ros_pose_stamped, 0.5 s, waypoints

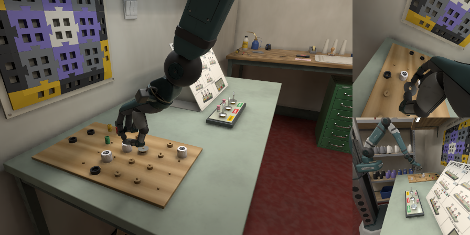R 595 -9 83, 11 25 -96, 91 -41 0, 14, tips 17 26 107, 17 66 108, 6 44 65. Base. Camera 316 395 375, 32 -85 -42, -93 -36 0
pose: {position: {x: 0.5950, y: -0.0092, z: 0.0825}, orientation: {x: -0.830, y: -0.540, z: -0.117, w: 0.074}}
gripper: {position: 0.0136}
thumb: {thumb_x: 0.0174, thumb_y: 0.0264, thumb_z: 0.1068}
index: {index_x: 0.0173, index_y: 0.0659, index_z: 0.1082}
middle: {middle_x: 0.0064, middle_y: 0.0441, middle_z: 0.0649}
base: {forward: 0.0000, left: 0.0000, turn_left: 0.000}

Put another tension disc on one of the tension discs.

pose: {position: {x: 0.5247, y: -0.1909, z: 0.0863}, orientation: {x: -0.910, y: -0.397, z: -0.108, w: 0.049}}
gripper: {position: 0.0000}
thumb: {thumb_x: 0.0170, thumb_y: 0.0278, thumb_z: 0.1054}
index: {index_x: 0.0177, index_y: 0.0615, index_z: 0.1064}
middle: {middle_x: 0.0064, middle_y: 0.0443, middle_z: 0.0649}
base: {forward: -0.0001, left: 0.0000, turn_left: 0.000}
